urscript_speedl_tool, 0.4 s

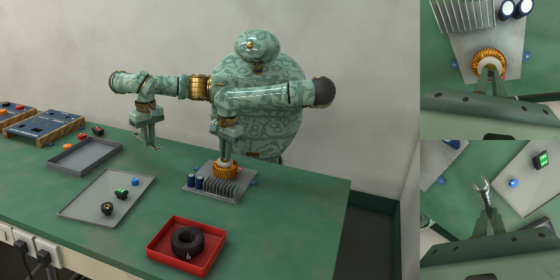R -213 563 1098, 0 100 0, -76 0 -65, 13. L 56 605 1078, -1 100 1, -71 -1 70, 12. Base. Camera 694, 0 45 89, 100 0 0

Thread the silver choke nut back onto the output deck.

speedl(in_tool([0.000, 0.000, 0.000, 0.00, 0.00, 0.00]), a=5) # right
rq_move(255) # right
speedl(in_tool([-0.001, 0.001, 0.000, 0.01, -0.02, 0.01]), a=5) # left
rq_move(192) # left
set_base([0.000, 0.000, 0.000])
